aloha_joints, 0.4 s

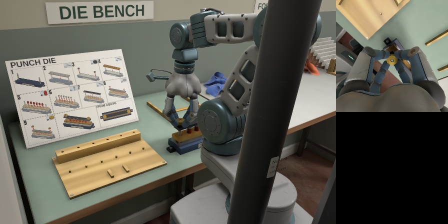R joints -3 -12 -33 142 -1 71 88, 390 53 106, 0 0 -100, 29 -96 0, 23, tips 0 -21 156, 21 0 157, 0 21 157, -21 0 157. Torso joints 496. Base. Camera -296 411 514, 81 -37 -44, -40 -92 4
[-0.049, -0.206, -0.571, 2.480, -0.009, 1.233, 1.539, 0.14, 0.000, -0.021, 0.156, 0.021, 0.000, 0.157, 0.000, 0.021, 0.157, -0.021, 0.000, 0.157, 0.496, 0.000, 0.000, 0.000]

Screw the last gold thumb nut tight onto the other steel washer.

[-0.119, -0.061, -0.576, 2.484, -0.009, 1.234, 1.960, 0.05, 0.000, -0.011, 0.152, 0.004, 0.000, 0.148, 0.002, 0.004, 0.148, -0.004, 0.000, 0.148, 0.497, 0.000, 0.000, 0.000]
